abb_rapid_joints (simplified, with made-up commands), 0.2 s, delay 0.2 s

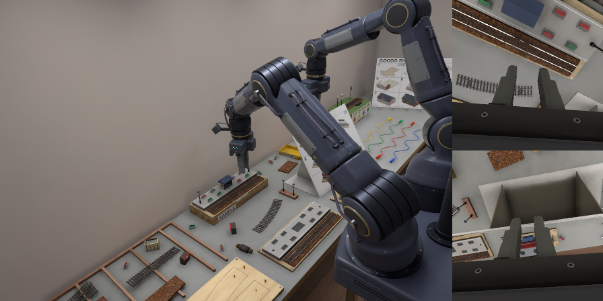R joints -23 31 -34 82 0 69 -1, 514 -255 256, 0 4 -100, -10 -99 -4, 16. L joints -18 57 -5 68 -18 62 48, 582 66 132, 0 0 -100, 39 -92 0, 26. Torso joints 485. Base. Camera -146 753 720, 68 -57 -46, -68 -73 -10
T_ROB_R: MoveAbsJ [-23.1,31.4,-34.3,82.2,-0.3,68.8,-0.9], v10, fine, tool0;
T_ROB_R: g_MoveTo 15.8;
T_ROB_L: MoveAbsJ [-18.2,56.9,-4.6,67.8,-17.6,61.9,47.5], v10, fine, tool0;
T_ROB_L: g_MoveTo 26.5;
Set_torso [485.3];
Set_base [0.0,0.0,0.0];

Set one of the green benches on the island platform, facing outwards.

T_ROB_R: MoveAbsJ [-22.5,46.7,-30.7,70.4,6.0,66.7,6.7], v400, fine, tool0;
T_ROB_L: MoveAbsJ [-6.1,50.8,-0.3,75.8,-23.3,57.6,18.6], v300, fine, tool0;
Set_base [-0.1,0.1,0.0];
